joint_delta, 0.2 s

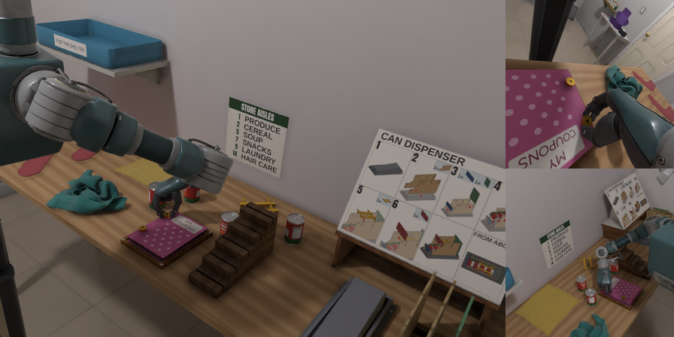R joints 61 22 -95 74 107 -68 -97, 425 19 44, -1 -1 -100, -76 65 0, 15, tips 15 32 124, 24 63 125, 6 61 124, -9 40 59, -21 39 54. Torso joints 827. Base. Camera -227 -974 861, 63 62 -47, 73 -68 10

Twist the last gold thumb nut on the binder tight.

R491565494585471644689485t503526490i497486495m500489495r499501498l500501498 T499 B500500500
